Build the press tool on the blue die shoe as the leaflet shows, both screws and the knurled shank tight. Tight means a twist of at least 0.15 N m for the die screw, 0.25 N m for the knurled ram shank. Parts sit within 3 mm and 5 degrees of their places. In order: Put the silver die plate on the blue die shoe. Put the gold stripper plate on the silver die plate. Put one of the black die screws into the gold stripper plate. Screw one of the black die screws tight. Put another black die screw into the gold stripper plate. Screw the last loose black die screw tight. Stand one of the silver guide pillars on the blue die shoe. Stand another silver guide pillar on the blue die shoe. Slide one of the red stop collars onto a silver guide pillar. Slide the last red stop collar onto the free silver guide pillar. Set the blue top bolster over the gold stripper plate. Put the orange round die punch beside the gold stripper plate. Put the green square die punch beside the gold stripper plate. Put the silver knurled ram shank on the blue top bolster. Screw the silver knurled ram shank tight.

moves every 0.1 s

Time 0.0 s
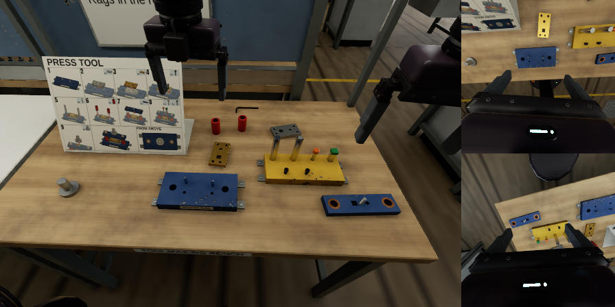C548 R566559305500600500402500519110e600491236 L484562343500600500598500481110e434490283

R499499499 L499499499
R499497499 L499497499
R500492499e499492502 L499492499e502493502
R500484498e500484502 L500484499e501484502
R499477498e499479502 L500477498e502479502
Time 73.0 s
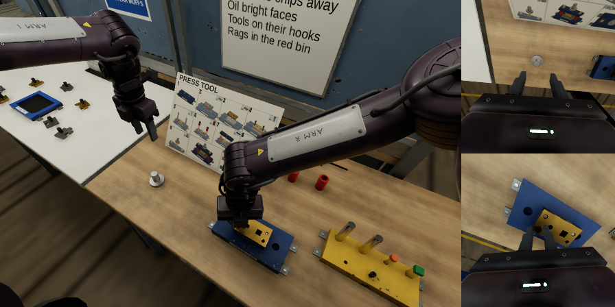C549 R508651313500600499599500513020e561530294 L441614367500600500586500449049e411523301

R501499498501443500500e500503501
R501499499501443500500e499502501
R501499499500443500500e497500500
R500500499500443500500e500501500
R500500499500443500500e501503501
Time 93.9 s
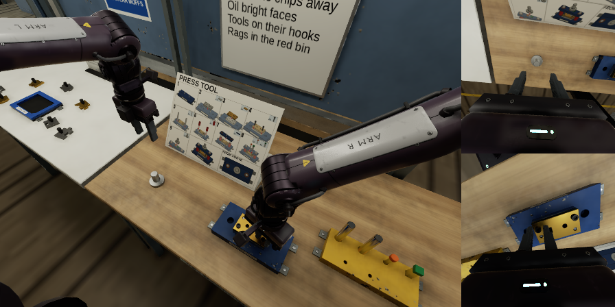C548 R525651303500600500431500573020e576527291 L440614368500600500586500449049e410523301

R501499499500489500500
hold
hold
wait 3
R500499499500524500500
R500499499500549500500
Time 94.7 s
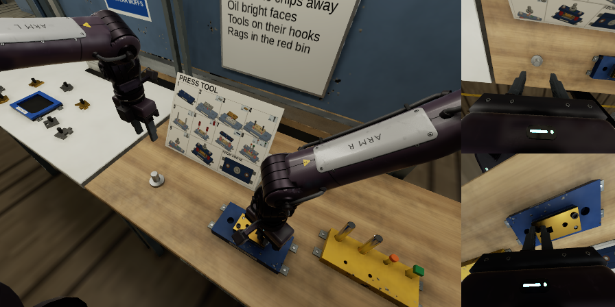C549 R525651303500600500443500582010e577528291 L440614367500600500586500449049e410523301

R500499499500557501500
R500499499500557501500
R500499499500557501500
R500499499500557500500
R500499499500557500500e508516500
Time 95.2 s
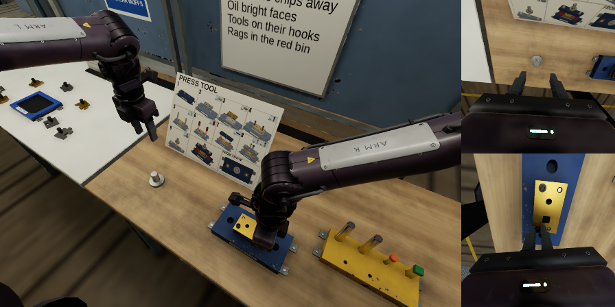C549 R525651303500600500547500588010e584538291 L440614367500600500586500449049e410523301

R501499499501557501500
R501499499501557501500
R501499499500558500500e507515499
R501499499500558500500
R501499499500557500500
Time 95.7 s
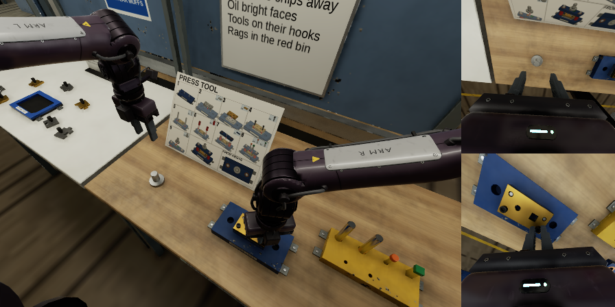C549 R525650303500600500600500499010e589546290 L440614368500600500586500449049e410523301

R501499499500557500500e504512499
R501499499500557500500
R501499499500557500500
R501499499500557500500
R501499499500557500500e501502500
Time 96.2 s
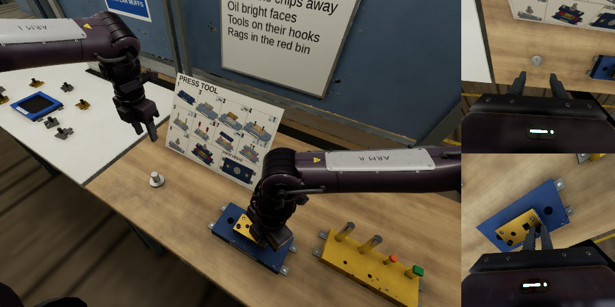C548 R525651303500600500546500411010e592555289 L440615368500600500586500449049e410523301

R501499499500557500500e498499501
R501500499500557500500e499497501
R501500499500557500500e501499500
R501500499500557500500e500503500
R501500499500557500500e499499500 Le503501503
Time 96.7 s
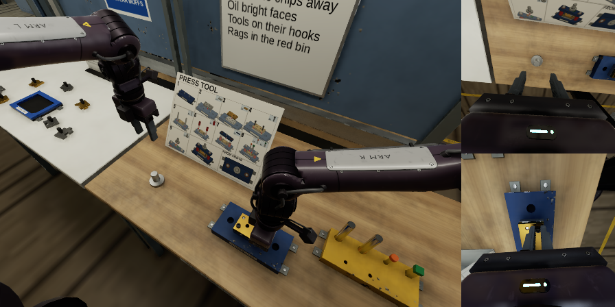C548 R525651303500600500442500418010e592554289 L440614368500600500586500449049e410523301

R501499499500557500500
R501499498500553500510e502506499
R501499498500534500500
hold
hold
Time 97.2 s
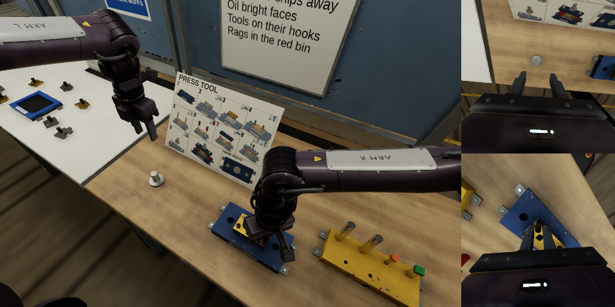C549 R525650303500600500405500468020e592555289 L440614367500600500586500449049e410523301

hold
R501500499
R501500499500496500500
R500500499500476500500
R500499499500454500500
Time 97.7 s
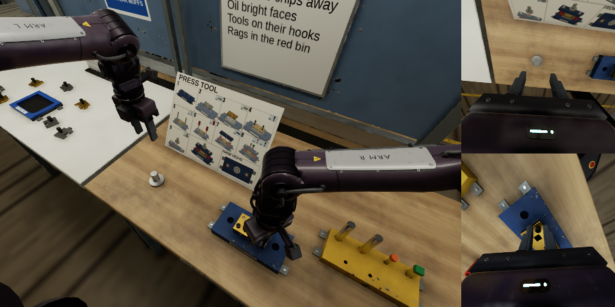C549 R525650303500600500417500445020e592555289 L440614368500600500586500449049e410523301

R501499499500445500500e496487502 Le504500503
R500499499500443501500
R501499499500443500500e496485502
R501500498501443500500
R500499499501443500500e493485502
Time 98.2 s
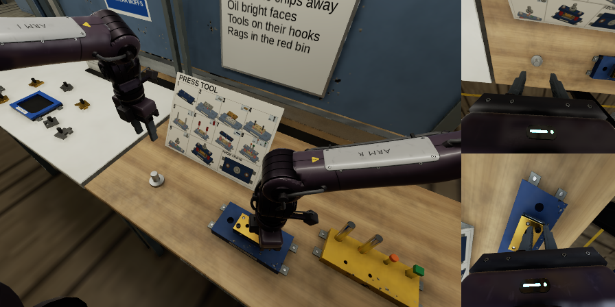C549 R525651303500600500499500400020e589547290 L440614368500600500586500449049e410523301

R501499499500443500500
R501499499500443500500
R501500498500443500500e492483501
R501499499500443500500
R500499499500442500500
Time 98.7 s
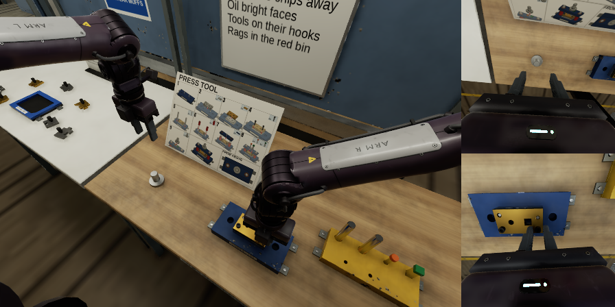C549 R525650303500600500593500463020e585538291 L440614368500600500586500449049e410523301

R500499499500443500500
R501499499500443500500e488483500
R501499499500443500500
R501499499501443501500
R501500498500443501500e487485499
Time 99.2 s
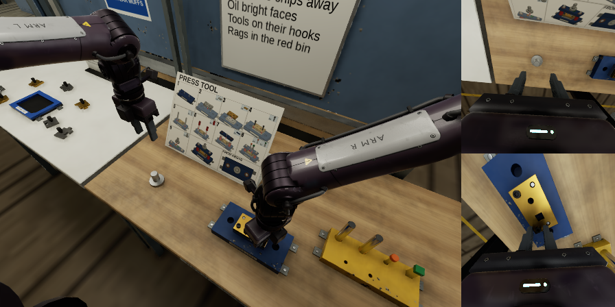C549 R525650303500600500576500565020e579530291 L440614368500600500586500449049e411523301

R501500499500443500500e489490500
R500499499500443500500e495497500
R501499499500443500500e501502500
R501499499500443500500e501503501
R501500498500443500500e499500501
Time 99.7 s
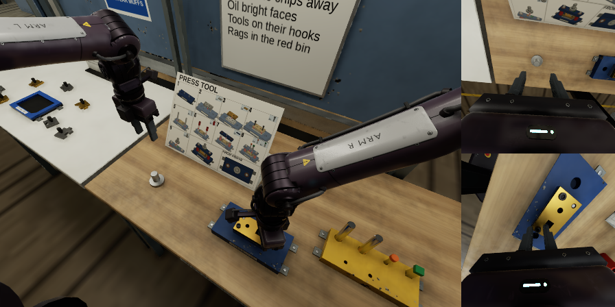C549 R525651303500600500477500597020e576528291 L440614368500600500586500449049e410523301

R501500498500443500500e499502501
R500499499500447500480
R500499499500467500500
R501499499500488500500
hold
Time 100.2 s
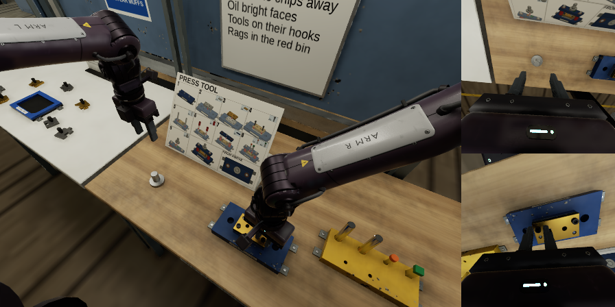C548 R525651303500600500424500565020e575526291 L440614368500600500586500449049e411523301

hold
R501500499
hold
hold
R501500499501524500500
R501500499501549501500
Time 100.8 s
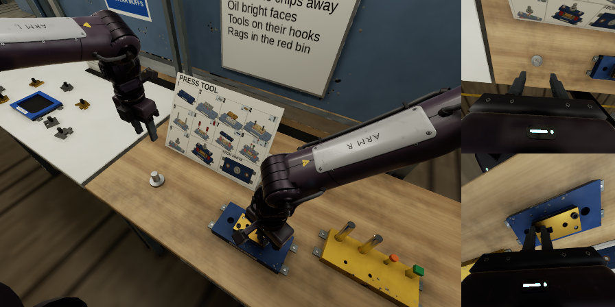C548 R525651303500600500443500582010e576527291 L441614368500600500586500449049e411523302

R501500499500557501500
R501500499500557501500
R501500499500557500500
R501500499500557500500
R501500499500557500500
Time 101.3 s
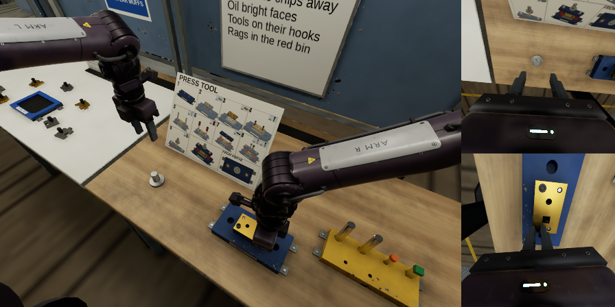C549 R525651303500600500537500593010e584537291 L441614368500600500586500449049e411523301

R501500499500557500500
R501500499500557500500e506515500
R501500499500557500500
R501500499500558500500
R501500499500557500500
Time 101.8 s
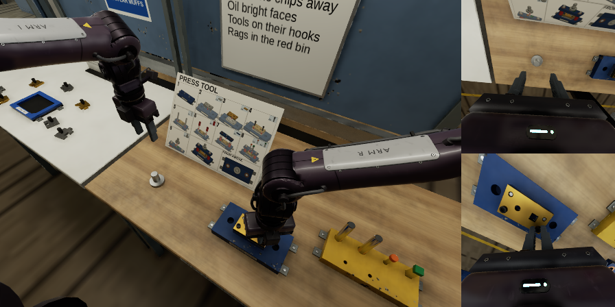C548 R525651303500600500600500499010e589546291 L440615368500600500586500449049e411524301

R501500499500557500500e505513499 Le503501502
R501500499500557500500
R501500499500557500500
R501500499500557500500
R501500499500557500500e500506500
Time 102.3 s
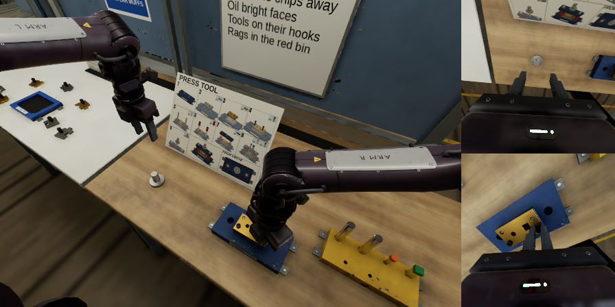C548 R525651303500600500546500411010e592554289 L440614368500600500586500449049e411523301

R501500499500557500500e498499501
R501500499500557500500e500502500
R501500499500558500500e499498501
R501500499500558500500
R501500499500557500500e500502500
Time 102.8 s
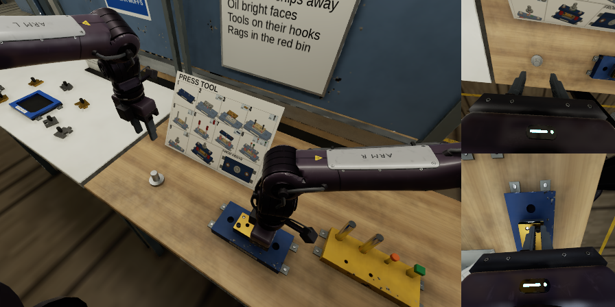C549 R525650303500600500442500419010e592554289 L440613368500600500586500449049e411523301

R501500499500557500500e498498501
R501500499500553500510
R501500499500533500500
hold
hold
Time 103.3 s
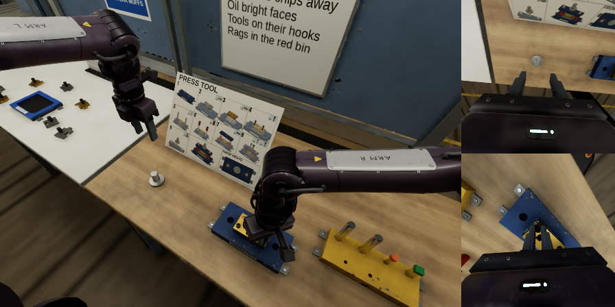C548 R525651303500600500405500468011e592556289 L440614368500600500586500449049e411523301

hold
hold
R500500498500496500500
R500499498500476500500e496493502
R501499498500454500500
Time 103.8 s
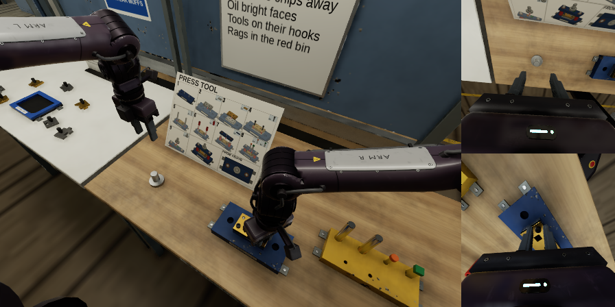C549 R525651303500600500417500445020e591554289 L440614368500600500586500449049e410523301

R501499499500444500500e496486503
R501500499500443500500
R500499499501443501500e493485502
R500500498500443501500
R501499499500443500500
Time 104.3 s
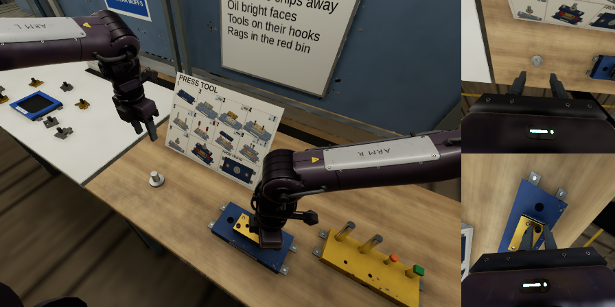C549 R525651303500600500510500401020e589547290 L440614368500600500586500449049e410523301

R501499499500443500500e491485502
R501499499501443500500
R500499499501443500500
R500499499500443500500e490483501
R501499499500443500500
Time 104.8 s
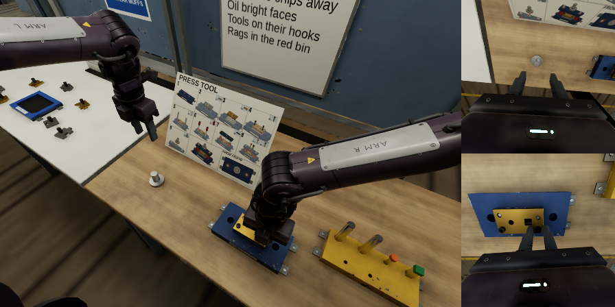C549 R525651303500600500593500463020e584538291 L440614368500600500586500449049e410523301

R501499499500443500500
R501500498500443500500e488485500
R501499499500443500500
R500499499500443500500
R500499499500443501500
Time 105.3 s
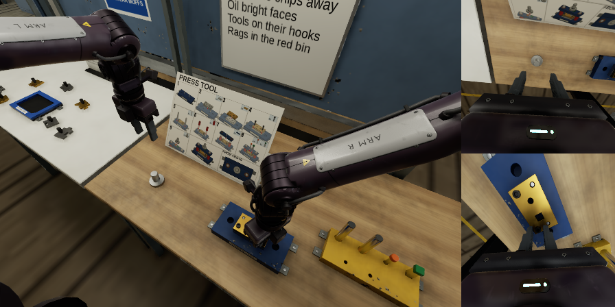C549 R525651303500600500575500566020e577529291 L440614368500600500586500449049e411523301

R501499499500443501500e494494499
R501499499501443500500e500500500
R501500498500443500500e498500501
R501500498500443500500e500501501
R500500499500443500500e499502501
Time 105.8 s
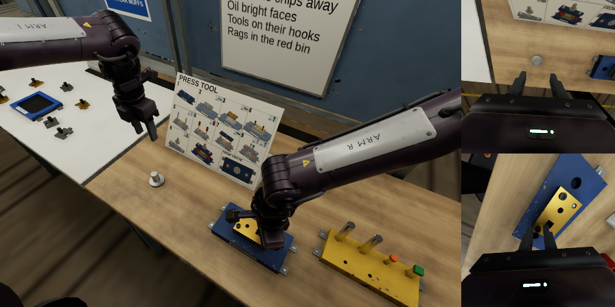C548 R525651303500600500477500597020e576527291 L440614368500600500586500449049e411523301

R500500499500443500500e499500500
R501499499500447500480
R501499498500467500500
R501499499
hold
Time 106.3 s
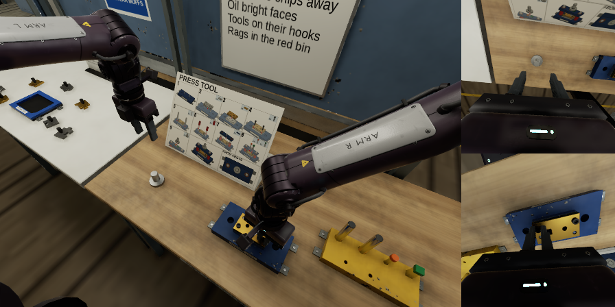C549 R525651303500600500425500566010e574525290 L440614368500600500586500449049e411523301

R501499499500500500500
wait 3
R501499499500524500500
R501500499500549500500
R501500499500557500500
R501500499500556500500
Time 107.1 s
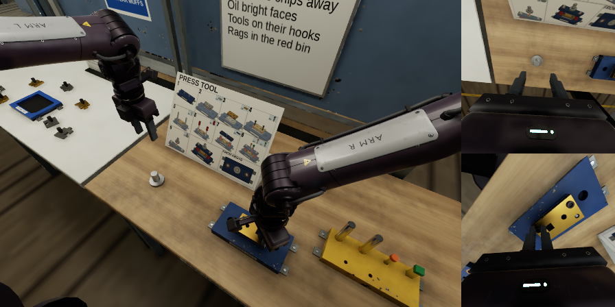C549 R525651303500600500473500596010e579530291 L441614368500600500586500449049e411523301

R501500499500557500500
R501500499500557500500
R501500499500557500500e511514500
R501500499500557500500
R501500499500557500500
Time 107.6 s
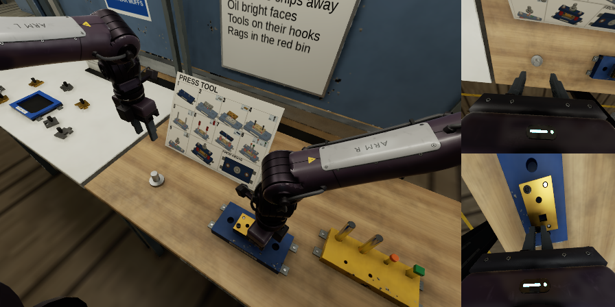C548 R525651303500600500573500569010e585539291 L440614368500600500586500449049e411523301

R501500499501557500500
R501500499501557500500
R501500499500557500500e507513499
R501500499500558500500
R501500499500558500500
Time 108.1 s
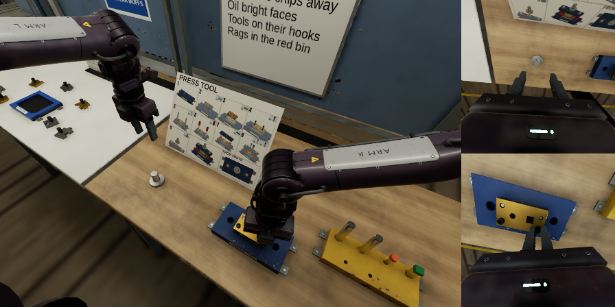C548 R525651303500600500598500478010e589548290 L440614368500600500586500449049e411523301

R501500499500557500500
R501500499500557500500e504512498 Le503502503
R501500499500557500500
R501500499500557500500e500504500
R501500499500557500500e501500500
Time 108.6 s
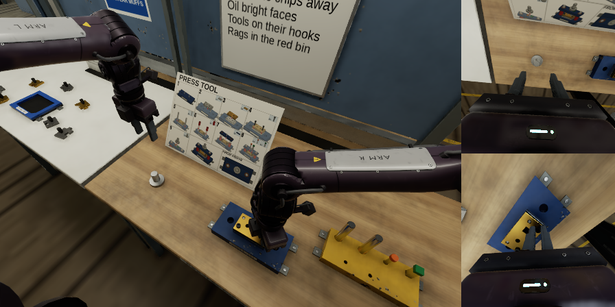C548 R525651303500600500514500401010e592554290 L440614368500600500586500449049e410524302

R501500499500557500500e498498501
R501500499500557500500e498499501
R501500499500557500500
R501500499500557500500e501499500
R501500499500553500510
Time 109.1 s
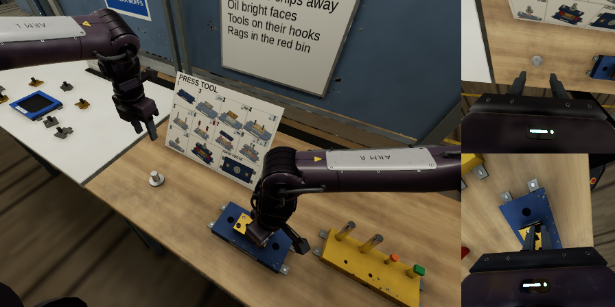C548 R525651303500600500419500442010e592554289 L440614368500600500586500449049e410523301

R501500499500533500500
hold
hold
R500499498500496500500e499496501
R500499498501476500500e497491502 Le503501502
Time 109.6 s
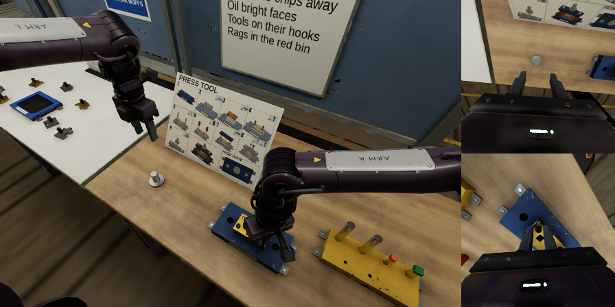C549 R525651303500600500406500465020e592555289 L440614368500600500586500449049e410524301

R500499498501454500500
R500499499500445500500
R500499499500443500500e495486502
R501500499500442500500
R501499499500443500500e494484502
